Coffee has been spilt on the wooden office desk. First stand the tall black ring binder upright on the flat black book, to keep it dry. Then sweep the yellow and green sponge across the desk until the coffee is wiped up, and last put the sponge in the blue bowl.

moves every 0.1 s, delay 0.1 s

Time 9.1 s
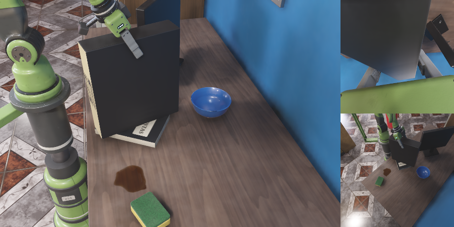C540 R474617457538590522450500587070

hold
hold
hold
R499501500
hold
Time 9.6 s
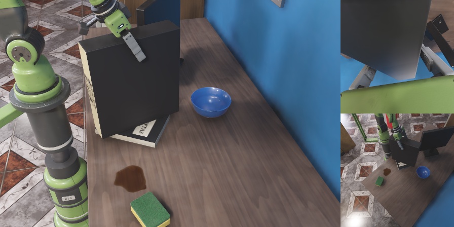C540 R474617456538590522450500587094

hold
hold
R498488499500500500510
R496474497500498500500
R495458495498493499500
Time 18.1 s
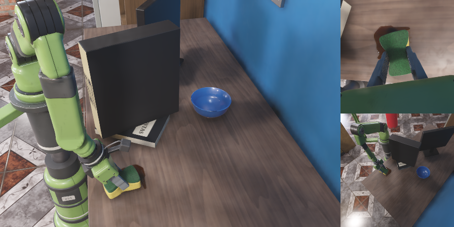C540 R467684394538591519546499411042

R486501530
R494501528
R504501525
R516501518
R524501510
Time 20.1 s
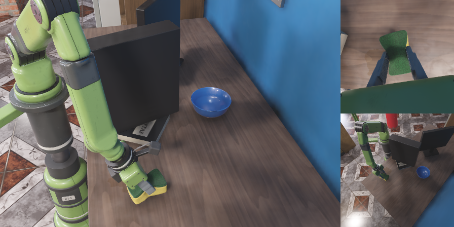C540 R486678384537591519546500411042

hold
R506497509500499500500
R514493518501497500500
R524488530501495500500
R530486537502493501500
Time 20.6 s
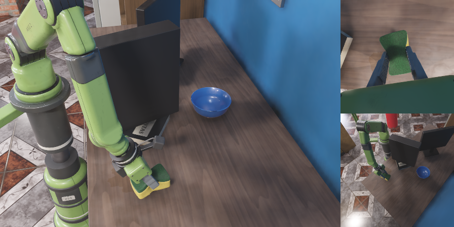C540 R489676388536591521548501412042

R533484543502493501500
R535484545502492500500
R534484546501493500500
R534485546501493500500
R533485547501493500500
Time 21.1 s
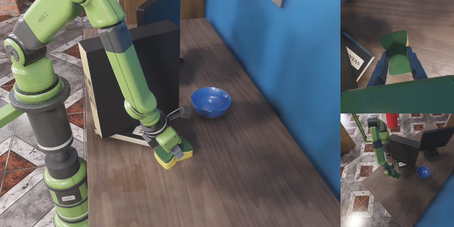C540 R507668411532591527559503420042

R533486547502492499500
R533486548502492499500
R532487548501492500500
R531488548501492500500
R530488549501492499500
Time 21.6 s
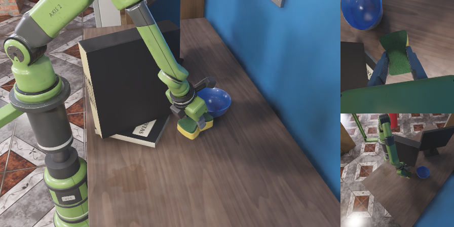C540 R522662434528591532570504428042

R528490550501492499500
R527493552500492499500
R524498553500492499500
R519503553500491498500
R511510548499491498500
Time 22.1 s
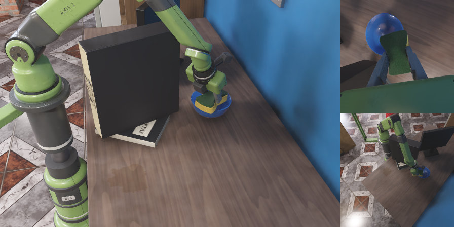C540 R534659457525590535578503437042

R503516540498492498500
R498518528498494499500
R495515518499496499500
R496509508499498499500
hold
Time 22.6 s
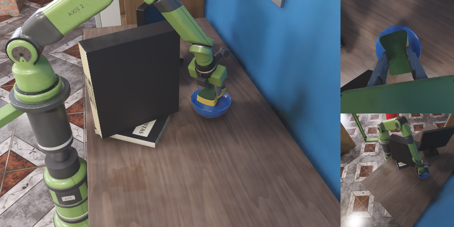C540 R535666472523591535584500446042

hold
hold
R501508500
R501516501
R501521502
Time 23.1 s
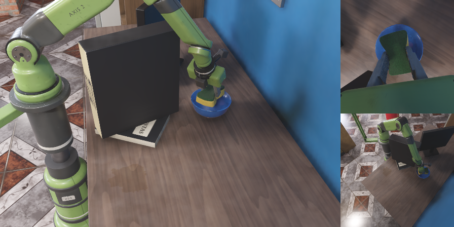C540 R534669472523591535584500446042

R502520502
R502518502
R501515502500500500533
R500509501
hold
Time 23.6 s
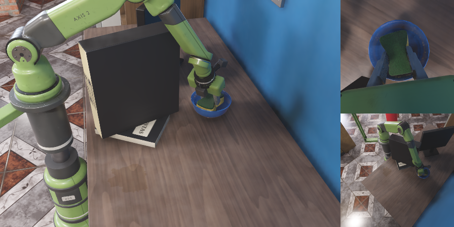C540 R535677473522591535584500446053

hold
hold
hold
hold
hold
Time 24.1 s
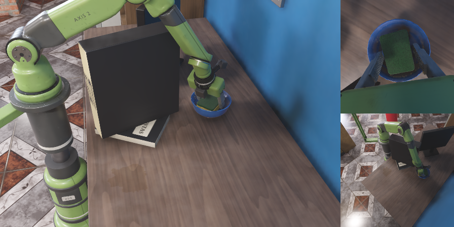C540 R535677473523591535584500446075

R499491498
R498481497
R497472495
R497469494500500500529
R496465493
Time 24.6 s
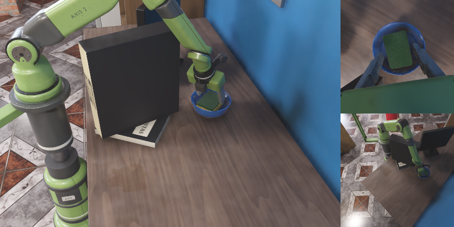C540 R534668472523591535584500446075

R495461493
R495460493
R495463493
R496471494
R497479496
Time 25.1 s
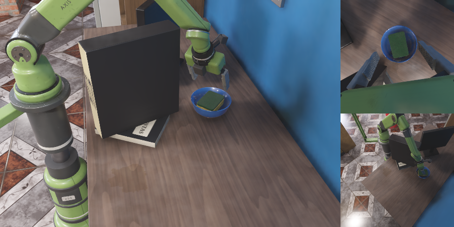C540 R532652468523591535584499446104

R499489498
R500495499
hold
R500500500
hold
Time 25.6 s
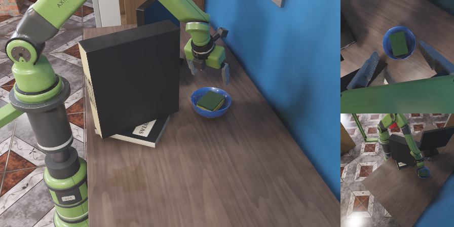C540 R531647467523591535584500446104

hold
hold
hold
hold
hold
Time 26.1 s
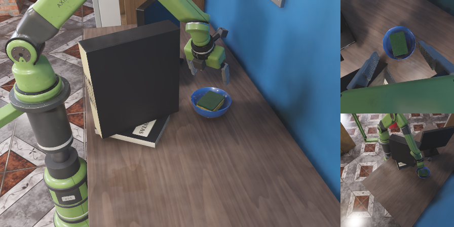C540 R531648467523591535584500446104

hold
hold
hold
hold
hold
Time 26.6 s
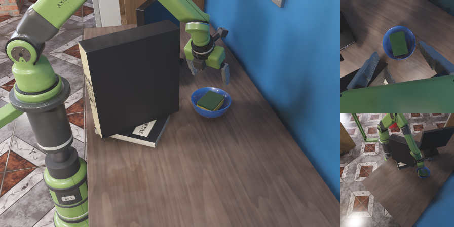C540 R531648467523591535584500446104

hold
hold
hold
hold
hold
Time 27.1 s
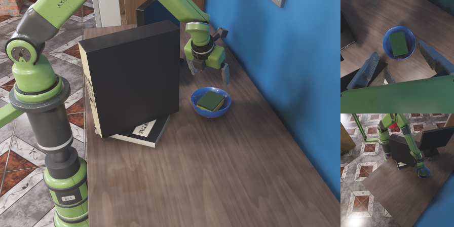C540 R531648467523591535584500446104

done
